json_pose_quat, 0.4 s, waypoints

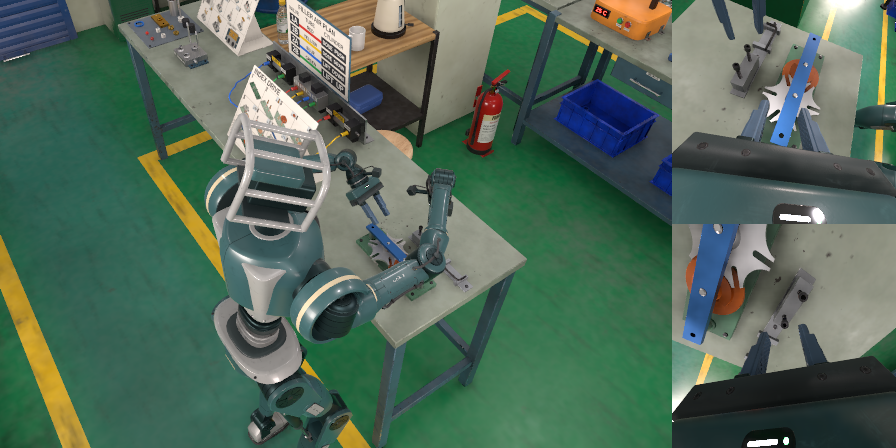R 582 -8 113, 0 0 -100, 71 70 0, 40. L 469 117 124, 14 -72 -68, -98 -17 -2, 41. Base. Camera -381 -817 1467, 40 54 -74, 82 -58 1
{"right": {"position": [0.582, -0.008, 0.113], "rotation": [0.002, 0.386, 0.923, 0.001], "gripper": 0.040}, "left": {"position": [0.469, 0.117, 0.124], "rotation": [0.252, 0.699, -0.592, 0.312], "gripper": 0.041}, "base": [0.000, 0.000, 0.000]}

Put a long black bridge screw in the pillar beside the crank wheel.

{"right": {"position": [0.583, -0.007, 0.092], "rotation": [0.002, 0.386, 0.923, 0.002], "gripper": 0.027}, "left": {"position": [0.469, 0.116, 0.124]}}
